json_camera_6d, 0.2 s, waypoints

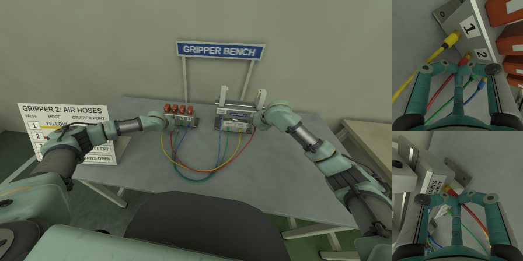R 316 -37 699, 10 10 99, -12 99 -9, 1, tips 0 -7 130, 9 3 135, -9 3 135. L -143 -30 809, 15 4 99, 17 -98 2, 1, tips 0 8 131, 8 -2 135, -9 -2 135. Base. Camera 612, 0 -69 -73
{"right": {"position": [0.316, -0.037, 0.699], "rotation": [0.988, 0.111, -0.108, -0.121, 0.988, -0.091], "gripper": 0.001, "thumb": [0.000, -0.007, 0.130], "index": [0.009, 0.003, 0.135], "middle": [-0.009, 0.003, 0.135]}, "left": {"position": [-0.143, -0.030, 0.809], "rotation": [-0.973, -0.167, 0.157, 0.172, -0.985, 0.017], "gripper": 0.001, "thumb": [0.000, 0.008, 0.131], "index": [0.008, -0.002, 0.135], "middle": [-0.009, -0.002, 0.135]}, "base": [0.000, 0.000, 0.000]}

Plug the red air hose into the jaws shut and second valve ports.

{"right": {"position": [0.317, -0.041, 0.703], "rotation": [0.988, 0.111, -0.107, -0.120, 0.989, -0.091], "gripper": 0.000, "thumb": [0.000, -0.003, 0.128], "index": [-0.007, -0.004, 0.122], "middle": [0.009, -0.004, 0.121]}, "left": {"position": [-0.142, -0.036, 0.814], "rotation": [-0.974, -0.168, 0.156, 0.172, -0.985, 0.014], "gripper": 0.000, "thumb": [0.000, 0.002, 0.127], "index": [-0.009, 0.006, 0.121], "middle": [0.009, 0.005, 0.121]}, "base": [0.000, 0.000, 0.000]}
